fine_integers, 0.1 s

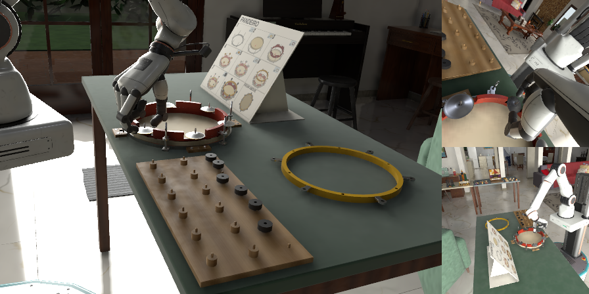R 397 -27 28, 0 0 -100, -98 -22 0, 27, tips 23 32 154, 23 100 156, 9 62 100, -14 58 88, -31 57 78. Base. Camera -146 -936 426, 61 69 -38, 76 -64 6
39652,-2658,2805,-24492,19628,61,2725,2309,3237,15435,2340,10011,15600,891,6173,9991,-1398,5769,8813,-3087,5679,7814,0,0,0

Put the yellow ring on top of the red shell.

39642,-2620,2826,-24493,19629,60,2781,2297,3247,15439,2321,10049,15598,891,6167,10392,-1403,5720,9167,-3069,5673,7921,8,-8,0
